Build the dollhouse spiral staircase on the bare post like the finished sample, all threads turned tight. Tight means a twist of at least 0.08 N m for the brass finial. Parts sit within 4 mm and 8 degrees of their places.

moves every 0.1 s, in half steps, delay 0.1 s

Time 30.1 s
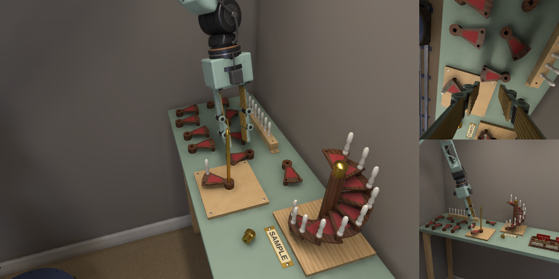C539 R514641423511594468592503539063e429478415

R509542506497498493540
R502526500501498494540
R500512500501500496532
R498502500
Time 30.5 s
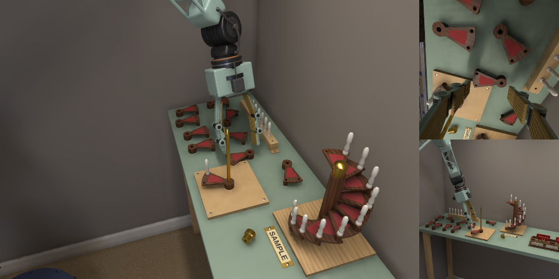C539 R515647424513593467592501539100e431482417

R500500500
hold
hold
hold
R500510500
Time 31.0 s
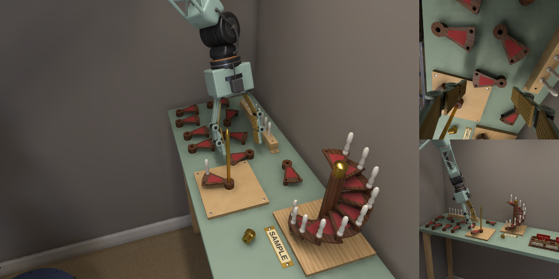C539 R515647424514593467592500539111e430482418

R500522500
R500536500
R500542500
R500538500
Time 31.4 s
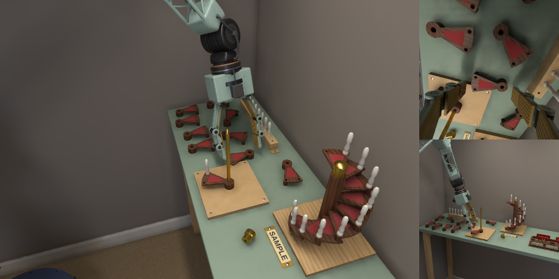C539 R515652424514593467592500539111e432485418

R500530500
R500514500
R500504500
hold
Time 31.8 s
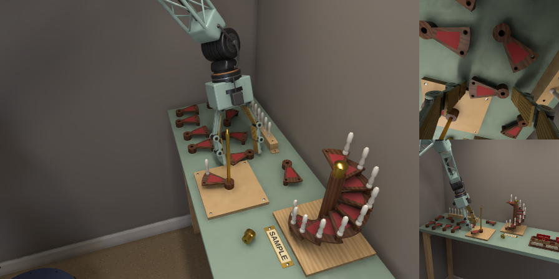C539 R515657424514593466592500539111e434489419

R500500500500498500460
R500500500500498500460
R500498500500500500460
R500500500502500500460
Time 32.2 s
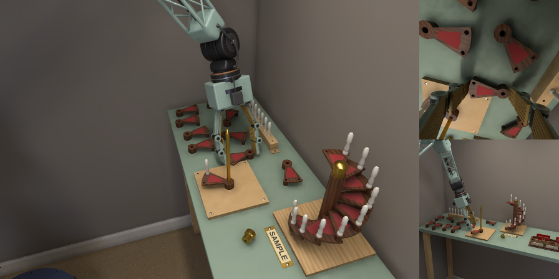C539 R515657424514593467592500540094e433489419

R500502498500500500490
R500502498500500500490
R500502500500500500490
R500502500
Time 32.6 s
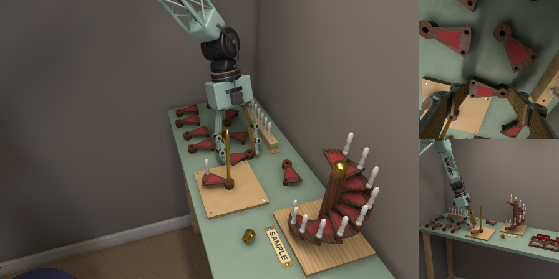C539 R515657424514593467592500539094e433489419

hold
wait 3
R500484500
R500464498
R494428491500502500500
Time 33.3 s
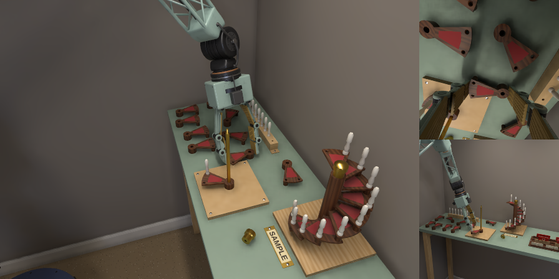C539 R515655424514593467592500540093e433488419

R488406481500504502500
R476390467500506502500
R469384453500508502500
R461384443499510504500
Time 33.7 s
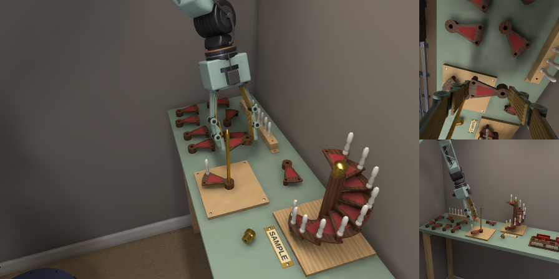C539 R511636419515593467593499538093e427473414

R459384443499510504500
R459388441497510504500
R460390437497512504500
R465398434497512504500
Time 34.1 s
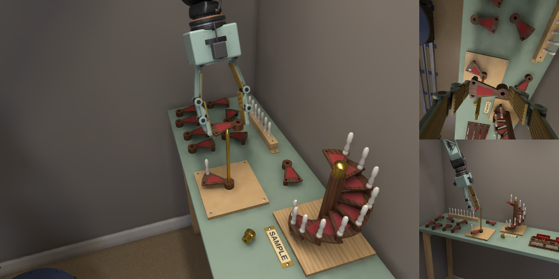C539 R503612407513594467595498532093e416452404

R469412432497510505500
R476444440497508505500
R483476454497506504500
R491508474
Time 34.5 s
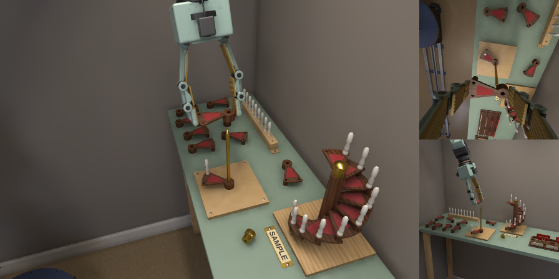C539 R497596394510594467596499526093e407438394

R496524489
R498524498
hold
hold
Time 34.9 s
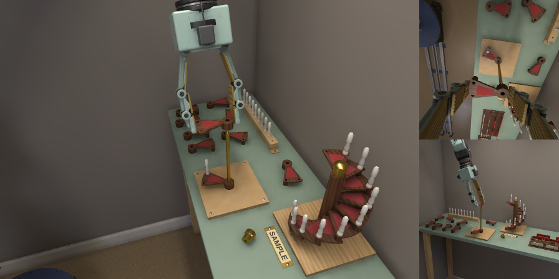C539 R496600391509593465597500525093e408439393

hold
R500508500
R500516500
R502524500
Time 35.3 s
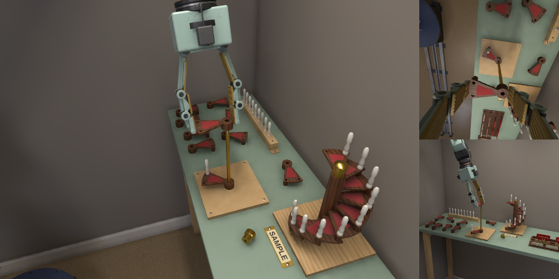C539 R496601391509593465597500525093e408439393

R500524500
R500522500
R500518500
hold
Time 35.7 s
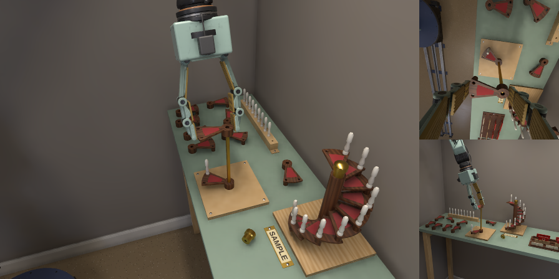C539 R496605391509593465597500525093e411442394

hold
hold
hold
R500514500
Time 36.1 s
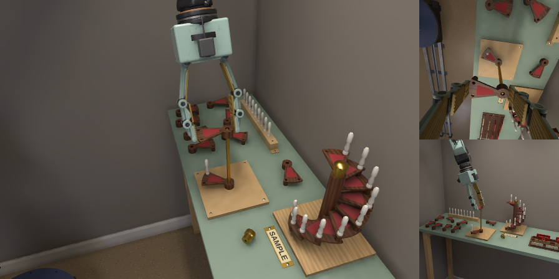C539 R496606391509593465597500525093e411442394

R500530500
R500554500
R500572502
R502588500
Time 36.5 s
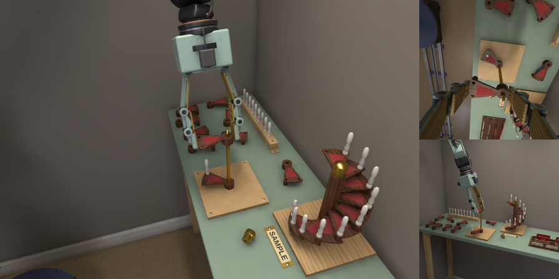C539 R496614391509593465597500525094e414446395

R500596500
R500598500
R500594500
R500588500
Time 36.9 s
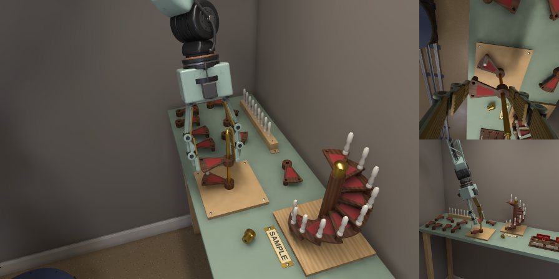C539 R496634391509593465597500525094e423457398

R500576500
R500554502
R500534500500500498517
R500514500
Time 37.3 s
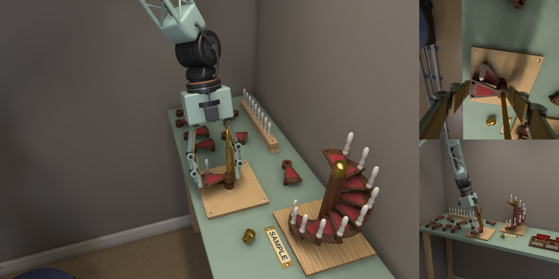C539 R496648391509593465597500525094e430469400

hold
hold
hold
hold
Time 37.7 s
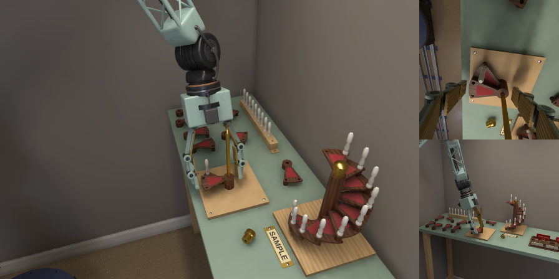C539 R496649391509593465597500525111e430470401

hold
R500484500
R502468502
R506450509502500500500
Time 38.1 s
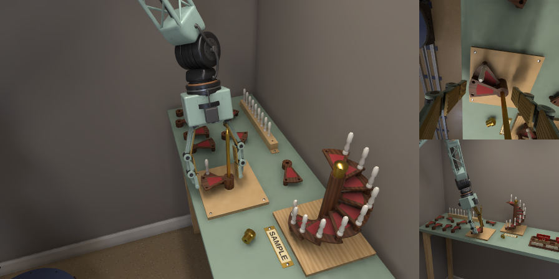C539 R496647391509593465597500525111e430469401

R518444520505500503500
R541440541509500506500
R559444561513500507500
R573460580515500505500
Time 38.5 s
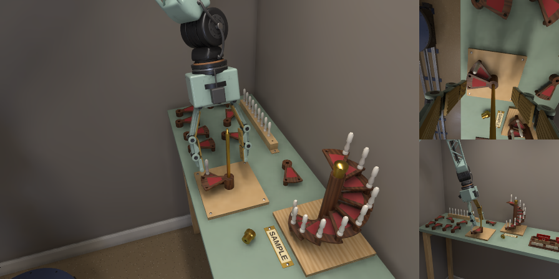C539 R502635397507595469597501525111e426463399

R578472589517500506500
R582480597520500504500
R584482597522500502460
R582484597522500501460
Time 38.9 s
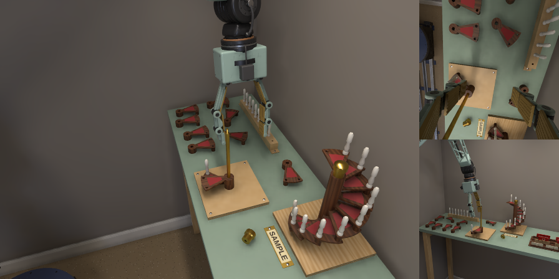C539 R518629416503598480597503525111e430469402

R582488597522498501460
R579498592520498500460
R573506582520500500460
R557518563516500499460
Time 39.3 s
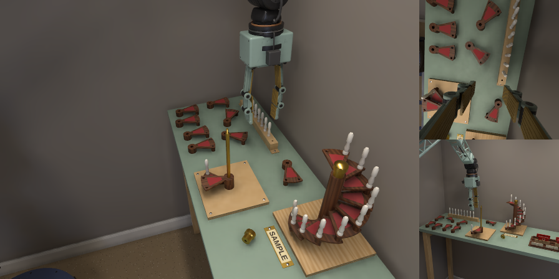C539 R534626436500600493597502526062e436483405

R536530542513500498471
R518538522
R507536507
R500526500
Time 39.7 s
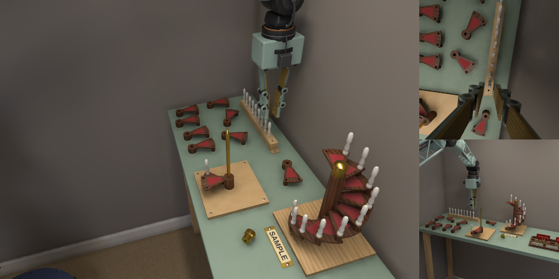C539 R541632443499600499597502526026e442497407

hold
hold
hold
R500512500
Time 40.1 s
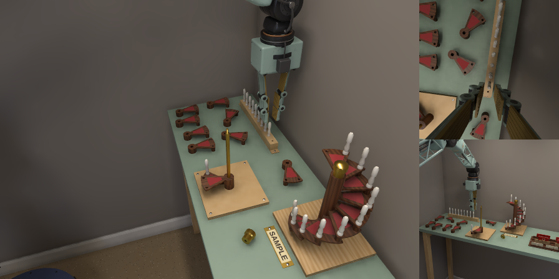C539 R541634443500600500597500526026e442497407

R500524500
R502540500
R502546500
R500544500
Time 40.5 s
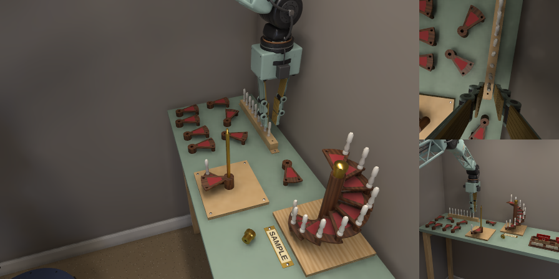C539 R541640443500600500597500526026e443500408

R498534500
R500514500
hold
R500500500
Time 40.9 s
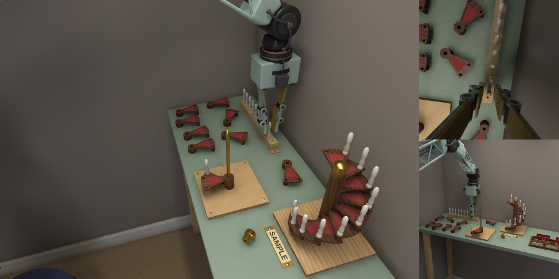C539 R541645443500600500597500526026e444504408

R500500500500500500474
hold
hold
hold
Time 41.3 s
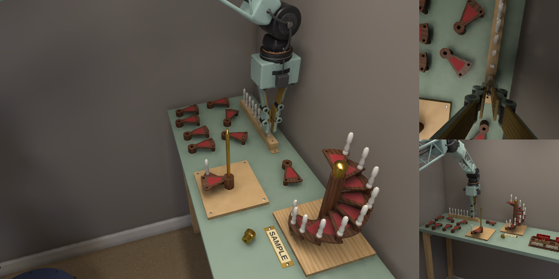C539 R541645443500600500597500526009e444504408

hold
hold
R500486500
R500468500
R498442498
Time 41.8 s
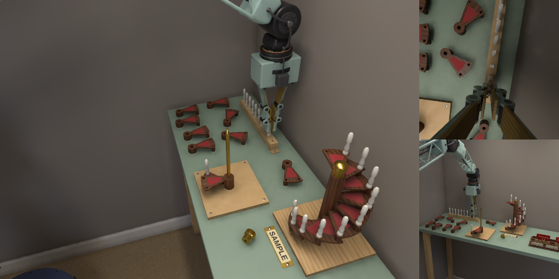C539 R541643443500600500597500526008e443502408

R495430495
R483438484500502502500
R465452470500504500500
R441466447500508500500
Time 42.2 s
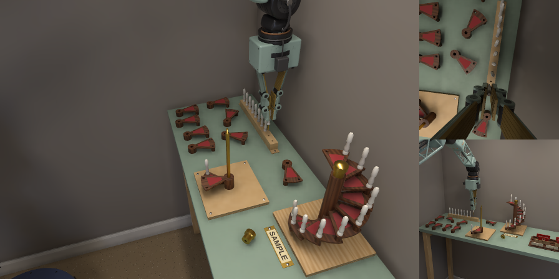C539 R539631441501600500597499525008e441494406

R423468429498510502500
R412474421498510502500
R408480420495510503500
R407482418495512503500
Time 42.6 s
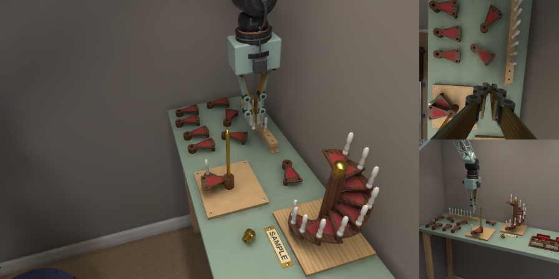C539 R523625427504600500598497518008e432472399

R409484416495512505500
R409488416497512505500
R409490416497512505500
R413500415497512505500
